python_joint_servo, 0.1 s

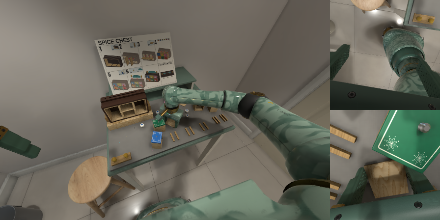R joints 72 32 -82 93 100 -103 138, 491 -150 831, 0 0 -100, 72 69 0, 60. L joints 146 70 -109 136 161 -119 107, 307 275 1125, 0 0 -100, 0 -100 0, 110. Torso joints 312. Base. Head -16 48. Camera 152 -21 1346, 64 -18 -74, -27 -96 0
right.servo_j([1.262, 0.562, -1.426, 1.622, 1.748, -1.802, 2.416])
right.gripper.move(0.060)
left.servo_j([2.547, 1.214, -1.895, 2.382, 2.806, -2.082, 1.863])
left.gripper.move(0.110)
torso.move(0.312)
base.move(0.000, 0.000, 0.000)
head.move(-0.274, 0.840)

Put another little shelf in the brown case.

right.servo_j([1.320, 0.592, -1.403, 1.684, 1.841, -1.884, 2.412])
right.gripper.move(0.050)
left.servo_j([2.550, 1.215, -1.895, 2.383, 2.809, -2.084, 1.864])
head.move(-0.271, 0.840)
